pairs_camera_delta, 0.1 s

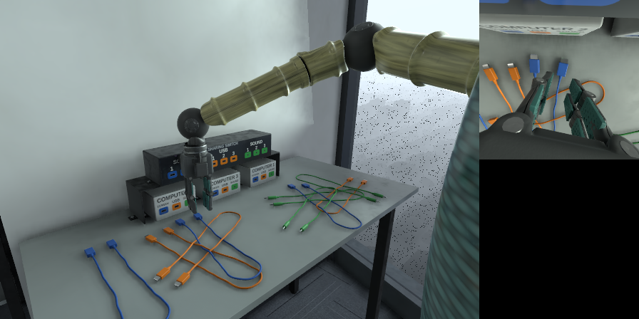R -115 128 839, 5 97 23, 90 -14 41, 32. Camera 430, -2 -95 -30

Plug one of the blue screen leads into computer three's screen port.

position x=-1 y=+2 z=+2 rotation rx=+0.3 ry=-0.1 rz=+0.2
